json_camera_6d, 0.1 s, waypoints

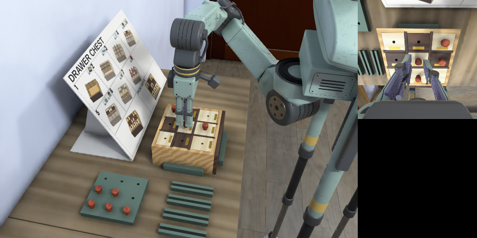R 19 -8 937, -1 76 65, 20 -63 75, 27. Base. Camera 720, 0 -76 -65
{"arm": {"position": [0.019, -0.008, 0.937], "rotation": [-0.979, -0.137, 0.150, 0.203, -0.634, 0.746], "gripper": 0.027}, "base": [0.000, 0.000, 0.000]}

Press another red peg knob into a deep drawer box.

{"arm": {"position": [-0.048, 0.039, 0.883], "rotation": [-0.977, -0.135, 0.162, 0.211, -0.635, 0.743], "gripper": 0.033}, "base": [0.000, 0.000, 0.000]}
